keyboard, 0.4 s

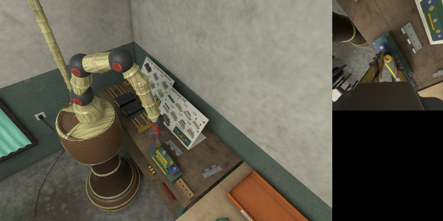R -29 1202 722, 0 100 1, 99 0 13, 26. Base. Camera 2173, 2 76 65, 100 -3 0

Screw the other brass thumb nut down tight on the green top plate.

> e47 x26
